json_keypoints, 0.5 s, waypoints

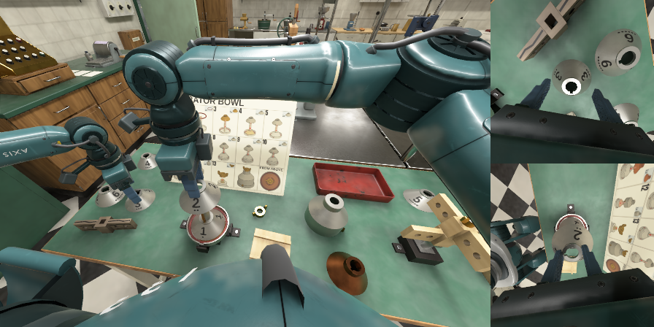R 316 147 1083, 0 -1 -100, 98 18 0, 36. L 375 406 934, 2 -2 -100, 68 73 0, 80. Base. Camera 111 12 1355, 71 11 -69, 15 -99 0
{"right": {"points": [316.5, 147.7, 1202.5, 288.9, 141.9, 1082.6, 343.9, 152.1, 1082.5]}, "left": {"points": [373.6, 407.7, 1054.2, 409.7, 442.0, 934.1, 341.2, 369.0, 934.3]}, "base": [0.0, 0.0, 0.000]}

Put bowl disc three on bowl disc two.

{"right": {"points": [313.5, 147.1, 1170.7, 290.8, 142.0, 1050.8, 336.3, 151.1, 1050.7]}, "left": {"points": [373.0, 406.8, 1041.3, 394.2, 426.1, 921.1, 353.5, 382.8, 921.6]}, "base": [0.0, -0.2, 0.000]}
